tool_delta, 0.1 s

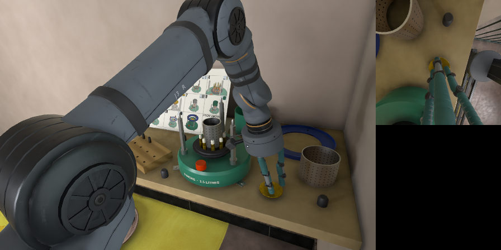R 203 490 511, 23 97 -2, 41 -12 -90, 32. Base. Camera 523, -5 46 88, 99 11 0

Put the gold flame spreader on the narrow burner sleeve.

R500500502500500500500 B500500500
